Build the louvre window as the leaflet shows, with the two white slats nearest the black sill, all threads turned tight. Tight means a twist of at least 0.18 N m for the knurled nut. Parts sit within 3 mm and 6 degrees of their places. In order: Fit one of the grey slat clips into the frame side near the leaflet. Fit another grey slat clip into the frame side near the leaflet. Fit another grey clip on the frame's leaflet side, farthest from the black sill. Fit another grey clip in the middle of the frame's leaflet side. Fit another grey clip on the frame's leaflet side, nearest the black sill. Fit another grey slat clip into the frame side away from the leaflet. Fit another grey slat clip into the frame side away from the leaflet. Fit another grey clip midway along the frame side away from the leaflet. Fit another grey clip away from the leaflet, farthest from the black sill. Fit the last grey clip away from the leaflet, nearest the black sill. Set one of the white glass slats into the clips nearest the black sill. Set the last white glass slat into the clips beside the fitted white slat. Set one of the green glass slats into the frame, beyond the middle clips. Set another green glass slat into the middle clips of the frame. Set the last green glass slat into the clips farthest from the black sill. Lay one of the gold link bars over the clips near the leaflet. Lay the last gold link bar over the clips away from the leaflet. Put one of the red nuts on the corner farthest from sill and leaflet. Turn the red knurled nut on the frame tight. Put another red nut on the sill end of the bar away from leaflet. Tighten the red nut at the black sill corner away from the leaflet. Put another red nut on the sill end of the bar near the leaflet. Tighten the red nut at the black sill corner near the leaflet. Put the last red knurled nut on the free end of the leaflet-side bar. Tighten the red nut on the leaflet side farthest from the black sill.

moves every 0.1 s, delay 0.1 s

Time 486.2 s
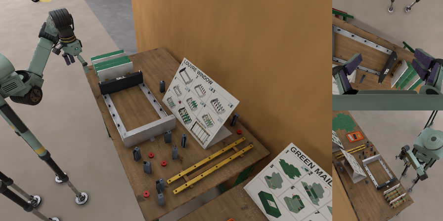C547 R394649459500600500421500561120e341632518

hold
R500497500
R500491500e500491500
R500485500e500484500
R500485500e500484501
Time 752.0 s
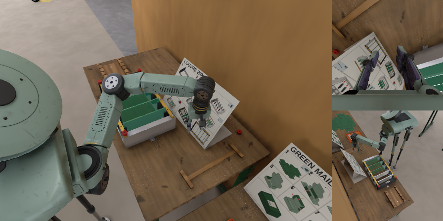C547 R538682389498599510400498495046e454638406

B511466500
B509470500
B508472500
B507476500
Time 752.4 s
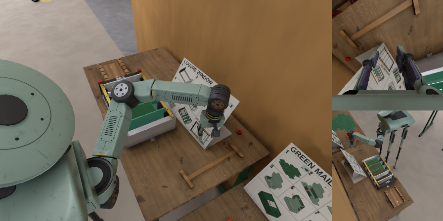C547 R549682378498599510400498495046e464638395

B506481500
B505485500
B503489500
B502494500
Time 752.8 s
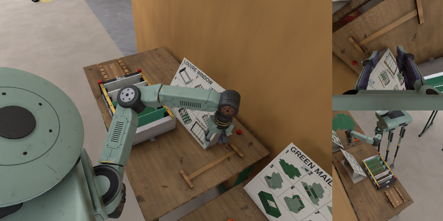C547 R555682372498599510400498495046e471638388

hold
hold
hold
hold
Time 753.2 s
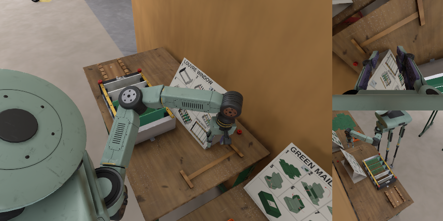C547 R556682370498599510400498495046e472638387

hold
R510503505501499500500
R522507511503499500500
R535511517505498500500
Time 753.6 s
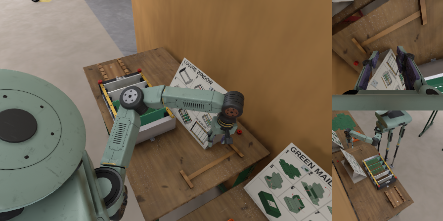C547 R559682372498599511400498495046e473638387

R545514522506498500500
R550515525507498500500
R551516526508497500500
R550517527508497499500
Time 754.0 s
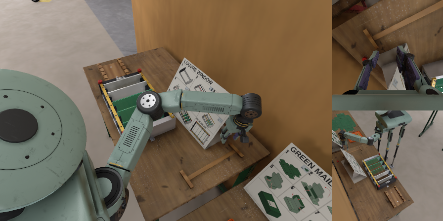C547 R578688381496598519400498491046e489641383

R547518529507498499500
R542521534506498499500
R535524537505499499500
R525524537
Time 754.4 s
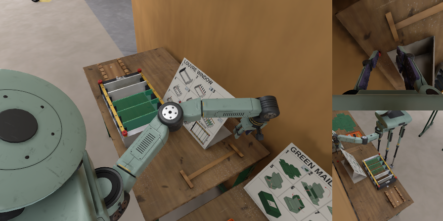C547 R596696394495596527401498487046e508647374

R516521533502500498500
R509515525
R506510517
R503506509
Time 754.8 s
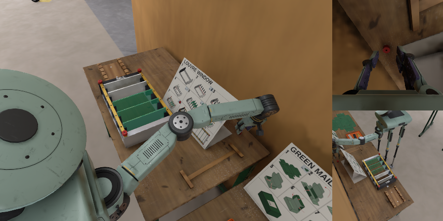C547 R603704406496596528401499487046e517654368

hold
R500499501501500500500
hold
hold
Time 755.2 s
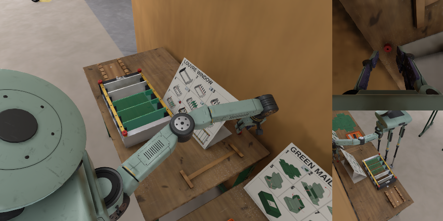C547 R603705407496596529401500487046e518656367

R500512504500500500491
R499523507
R498526508500500500500
R499520506500500499460
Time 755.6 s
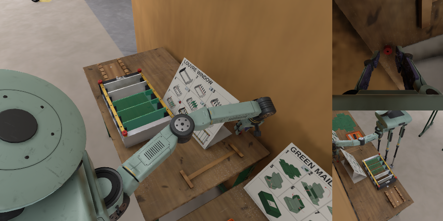C547 R603711409496596529401500487037e518658368

R499511503
R500505501500500500500
hold
R500500500
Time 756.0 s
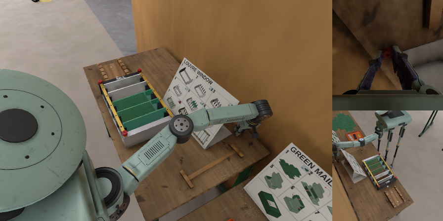C547 R603715410496596529401500487025e517660369

hold
hold
hold
R500498500
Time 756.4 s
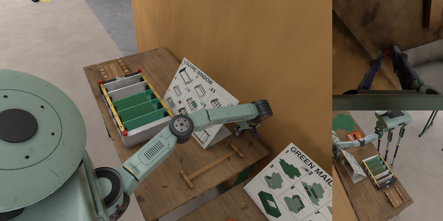C547 R603715410496596529401500487024e518660369

R500488496
R500475489
R496467475
R490465462500499500500
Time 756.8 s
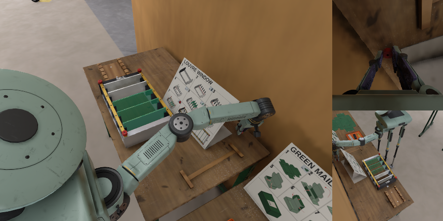C547 R603708407497596529401500487024e517658369

R483469454500494498500
R476473453499487496500
R465477456497474491500
R456480460496462487500
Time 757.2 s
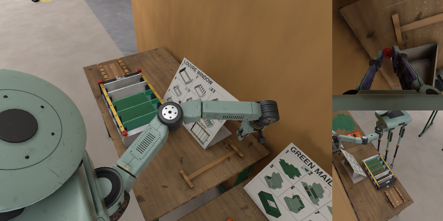C547 R595696388498595530403506475024e508647374

R451482465495454485500
R449483469494449484500
R450485477493447485500e452494517
R453487487492446485500e454504517
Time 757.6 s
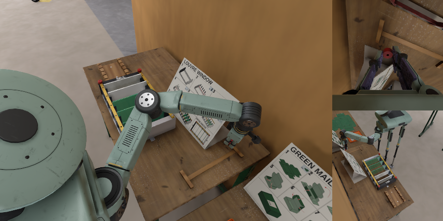C547 R574688375503597524443522421024e487638382

R456490498491444485500
R458492506490444486500
R462493514490446488500e452500507
R464494522489445489500e455513509
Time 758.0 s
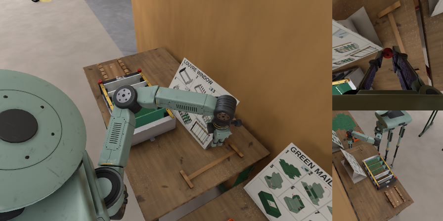C547 R556684375509598516521514403024e467638388

R466496529489445489500e456516507
R466498533488445490500
R467497535488446491500
R469497535487446492500
